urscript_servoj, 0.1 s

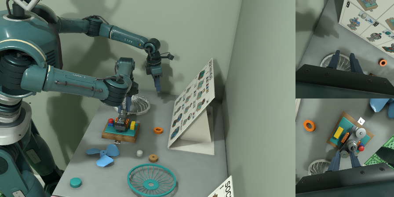R joints 73 -6 -92 74 -107 86 -41, 410 114 93, 1 -1 -100, -85 -53 0, 29. L joints 74 45 -84 75 -106 72 -147, 586 308 112, 21 1 -98, 3 -100 0, 32. Torso joints 444. Base. Camera 274 -1269 882, 15 87 -46, 99 -13 8
servoj([1.2752, -0.1051, -1.5972, 1.2933, -1.8643, 1.5042, -0.7149]) # right
rq_move(188) # right
servoj([1.2972, 0.7916, -1.4605, 1.3046, -1.8464, 1.2595, -2.5729]) # left
rq_move(181) # left
set_torso([0.444])
set_base([0.000, 0.000, 0.0000])

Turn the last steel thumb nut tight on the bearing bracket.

servoj([1.2645, -0.1060, -1.5833, 1.2905, -1.8766, 1.5161, -0.5195]) # right
rq_move(213) # right
set_base([0.000, 0.000, 0.0001])
